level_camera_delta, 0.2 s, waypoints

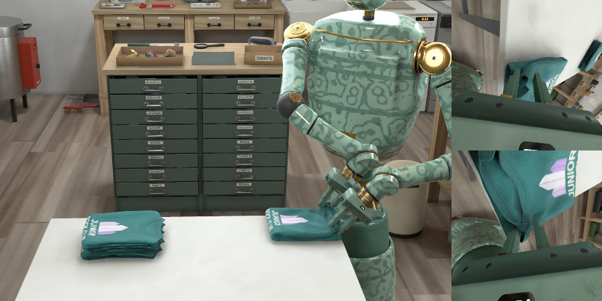R 331 979 1888, -56 83 0, -83 -56 0, 27. L 344 981 1749, -66 75 -1, -75 -66 0, 27. Base. Camera 1803, 0 38 92, 100 -1 0

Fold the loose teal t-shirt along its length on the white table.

R503499500500500500504 L502500500500500500505 B500500500
